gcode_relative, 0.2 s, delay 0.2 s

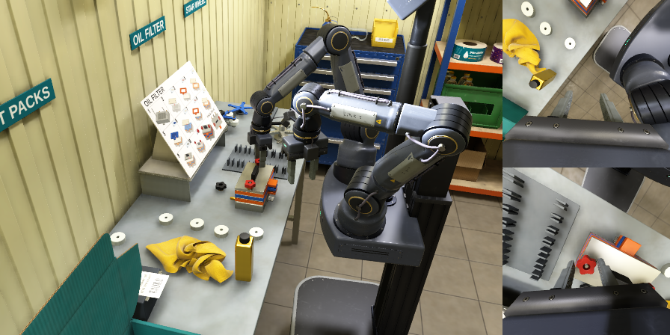R 408 -67 111, 1 0 -100, -45 90 0, 43. L 251 269 280, 1 0 -100, -87 -49 -1, 52. Base. Camera 244 1238 918, 12 -83 -54, -99 -16 2

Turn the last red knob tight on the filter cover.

T1 G91 G1 X-0.3 Y-0.5 Z0.3 A-0.7 B-0.2 C23.7 S43.1
